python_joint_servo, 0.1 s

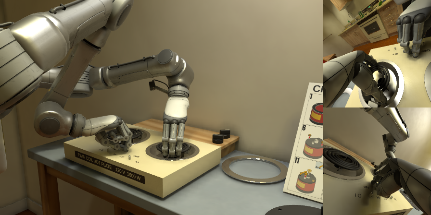R joints 119 3 -118 122 -117 102 -11, 468 -42 75, 50 -20 -84, 78 -31 54, 0, tips 18 47 129, 26 54 136, 6 49 132, -11 46 61. L joints 76 11 -53 72 104 -92 -64, 563 -135 75, -4 4 -100, 75 66 -1, 95, tips 9 6 134, 26 -103 136, 7 -106 135, -10 -104 131. Torso joints 636. Base. Camera -81 -773 412, 67 70 -23, 72 -70 -2
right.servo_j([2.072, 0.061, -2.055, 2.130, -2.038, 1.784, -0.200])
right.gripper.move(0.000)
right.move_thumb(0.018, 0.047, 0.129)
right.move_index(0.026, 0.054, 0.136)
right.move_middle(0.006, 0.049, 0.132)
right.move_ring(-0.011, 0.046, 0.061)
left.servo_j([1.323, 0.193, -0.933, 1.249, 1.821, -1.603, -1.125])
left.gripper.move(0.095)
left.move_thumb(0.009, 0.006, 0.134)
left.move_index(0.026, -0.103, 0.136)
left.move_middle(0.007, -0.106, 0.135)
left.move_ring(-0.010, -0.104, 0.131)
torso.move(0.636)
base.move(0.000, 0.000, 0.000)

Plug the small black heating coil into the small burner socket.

right.servo_j([2.039, 0.043, -2.078, 2.109, -2.058, 1.771, -0.190])
right.move_thumb(0.016, 0.039, 0.132)
right.move_index(0.025, 0.050, 0.135)
right.move_middle(0.006, 0.047, 0.134)
right.move_ring(-0.011, 0.045, 0.064)
left.servo_j([1.345, 0.164, -0.926, 1.136, 1.816, -1.624, -1.197])
left.gripper.move(0.080)
left.move_thumb(0.007, -0.025, 0.136)
left.move_index(0.023, -0.077, 0.136)
left.move_middle(0.007, -0.090, 0.134)
left.move_ring(-0.011, -0.096, 0.132)
torso.move(0.634)
